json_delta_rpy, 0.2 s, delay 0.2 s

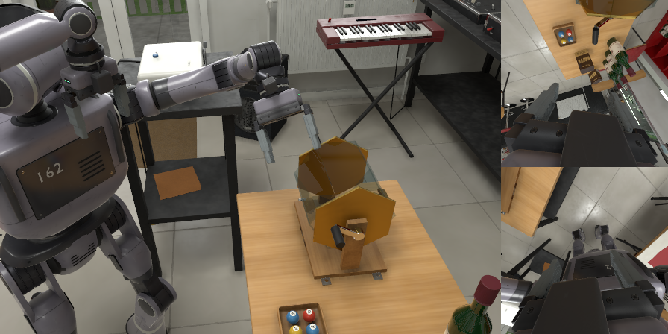R 276 44 1280, 0 0 -100, 0 -100 0, 94. L 583 282 1199, 59 -30 -75, 77 50 40, 94. Camera 1008 -358 1746, -51 60 -61, 78 63 -3

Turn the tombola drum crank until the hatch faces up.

{"left": {"position": {"x": 10.7, "y": -14.8, "z": -1.4}, "rotation": {"roll": 5.2, "pitch": -0.8, "yaw": 4.4}}}
